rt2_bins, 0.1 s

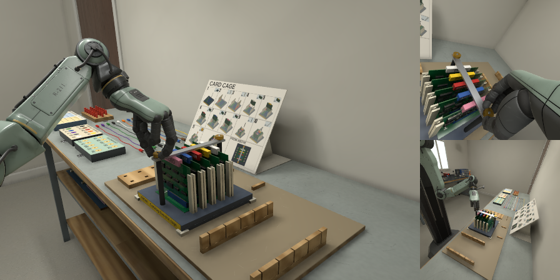R 488 108 184, 5 -1 -100, 65 -76 4, 13, tips 17 40 147, 31 71 149, 7 74 149, -13 52 67. Base. Camera 236 -585 447, 48 82 -32, 86 -51 -4

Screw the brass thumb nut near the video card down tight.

0 128 128 128 128 128 128 255 128 129 126 128 128 127 127 126 127 128 128 128 128 128 128
